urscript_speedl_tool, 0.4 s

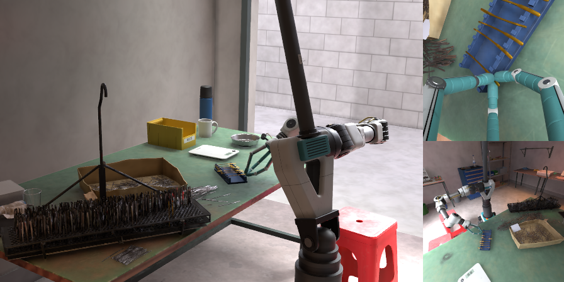R 171 808 2388, -71 67 -22, 64 75 19, 1, tips 0 -5 199, 7 3 200, -7 3 200. Base. Camera 843, 0 27 96, 100 -1 0

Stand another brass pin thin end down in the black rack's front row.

speedl(in_tool([-0.002, -0.051, -0.042, 0.00, 0.00, 0.00]), a=5)
rq_move(255)
set_thumb([0.000, 0.000, 0.000])
set_index([0.000, 0.000, 0.000])
set_middle([0.000, 0.000, 0.000])
set_base([0.000, 0.000, 0.000])
